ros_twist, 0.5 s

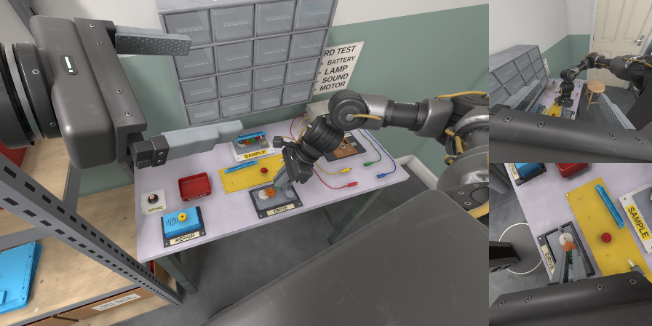R 423 -310 68, 16 41 -90, 93 -37 0, 9. L 321 -92 525, 11 -95 -30, -96 -3 -27, 110. Camera 117 -35 661, 55 -29 -78, -46 -89 0

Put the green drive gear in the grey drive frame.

right_twist: {linear: {x: 0.001, y: -0.002, z: -0.009}, angular: {x: 0.00, y: 0.00, z: 0.00}}
right_gripper: {position: 0.000}
left_twist: {linear: {x: 0.000, y: 0.000, z: 0.000}, angular: {x: 0.00, y: 0.00, z: 0.00}}
left_gripper: {position: 0.110}
